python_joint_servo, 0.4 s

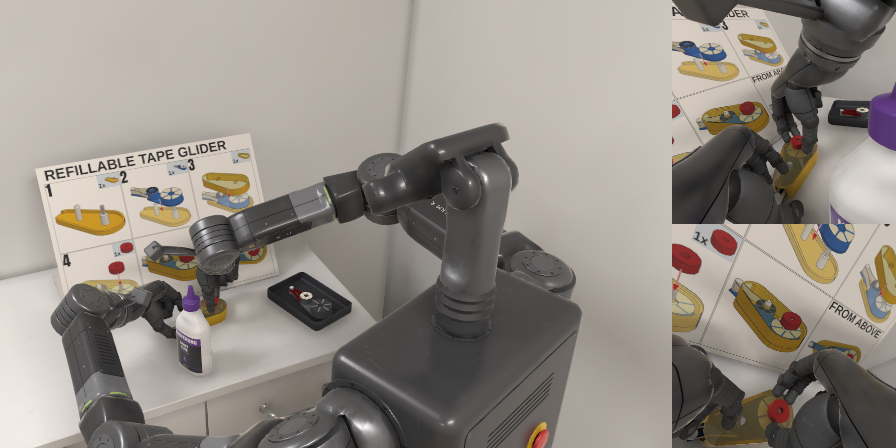R joints 96 15 -106 78 -119 86 -73, 588 -94 39, 0 -1 -100, 77 -64 0, 27, tips 15 25 124, 25 67 125, 6 67 125, -9 40 59, -21 40 53. L joints 58 10 -36 53 89 -69 -30, 579 -16 30, -28 -51 -81, -59 76 -28, 19, tips 15 -23 124, 15 -71 126, 6 -44 74, -10 -40 66, -21 -39 60. Torso joints 309. Camera -331 612 894, 56 -65 -51, -73 -68 5
right.servo_j([1.668, 0.258, -1.855, 1.358, -2.083, 1.496, -1.265])
right.gripper.move(0.027)
right.move_thumb(0.015, 0.025, 0.124)
right.move_index(0.025, 0.067, 0.125)
right.move_middle(0.006, 0.067, 0.125)
right.move_ring(-0.009, 0.040, 0.059)
right.move_little(-0.021, 0.040, 0.053)
left.servo_j([1.006, 0.176, -0.634, 0.930, 1.559, -1.201, -0.526])
left.gripper.move(0.019)
left.move_thumb(0.015, -0.023, 0.124)
left.move_index(0.015, -0.071, 0.126)
left.move_middle(0.006, -0.044, 0.074)
left.move_ring(-0.010, -0.040, 0.066)
left.move_little(-0.021, -0.039, 0.060)
torso.move(0.309)

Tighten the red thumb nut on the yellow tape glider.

right.servo_j([1.692, 0.507, -1.883, 1.539, -2.065, 0.918, -2.059])
right.gripper.move(0.035)
right.move_thumb(0.015, 0.022, 0.124)
right.move_index(0.024, 0.072, 0.125)
right.move_middle(0.006, 0.072, 0.125)
right.move_ring(-0.009, 0.039, 0.064)
right.move_little(-0.021, 0.038, 0.058)
left.servo_j([1.004, 0.173, -0.641, 0.917, 1.552, -1.203, -0.529])
left.gripper.move(0.018)
left.move_thumb(0.015, -0.023, 0.125)
left.move_index(0.015, -0.067, 0.125)
left.move_middle(0.005, -0.044, 0.074)
left.move_little(-0.022, -0.039, 0.060)
